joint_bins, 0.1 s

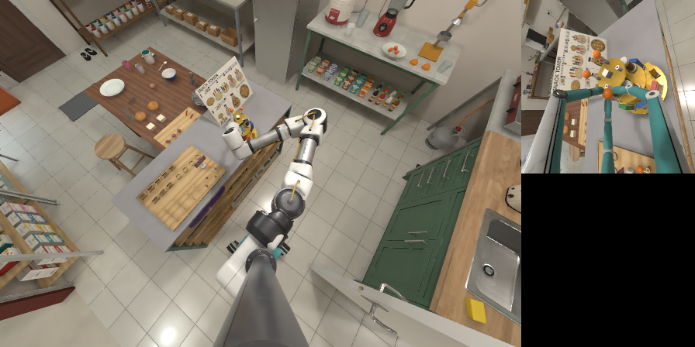R joints 93 76 -111 135 28 -91 -75, 555 -453 274, 57 -52 -63, -50 38 -77, 19, tips 0 -16 199, 14 7 199, -14 8 199. Torso joints 479. Base. Head -50 68. Camera 13 -54 1118, 24 -28 -93, -76 -65 0

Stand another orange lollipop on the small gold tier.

129 131 127 125 123 128 114 5 128 128 128 128 128 128 128 128 128 128 128 128 128 128 128
